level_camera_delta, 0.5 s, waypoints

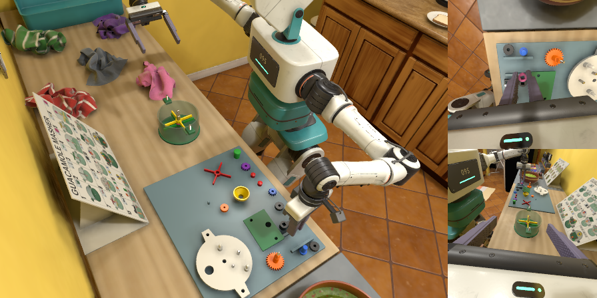R -198 651 1073, 49 43 -76, -84 0 -54, 128. L 251 828 433, -1 100 0, -78 -1 -63, 20. Base. Camera 893, 4 75 66, 100 -6 0

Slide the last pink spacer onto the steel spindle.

R500500500 L381447638500515499480 B500500500
